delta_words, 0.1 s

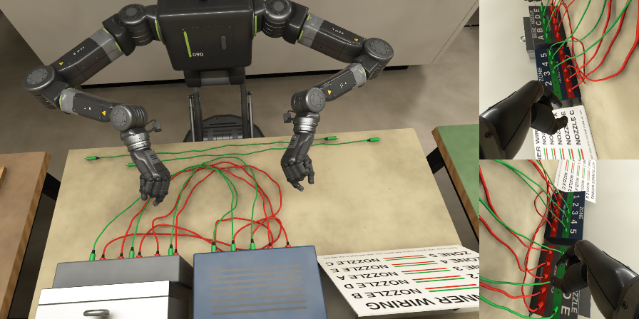R -255 753 286, -30 68 -67, 89 -7 -46, 11, tips 15 28 125, 15 65 125, 7 43 74, -10 40 66, -21 39 59. L 166 753 329, 43 59 -68, 81 7 58, 11, tips 15 -29 124, 15 -65 125, 6 -44 74, -10 -40 66, -21 -39 60. Base. Camera 887, -2 88 47, 100 2 0

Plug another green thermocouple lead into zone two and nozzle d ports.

R left 15 down 8 away 29 tipaway 2 cw 9 tipright 1 close 1t500500500i500500500m500500500r500500500l500500500 L right 44 down 9 away 33 tipaway 2 ccw 9 tipleft 1t501500500i500500500m500500500r500500500l500500499 B500500500
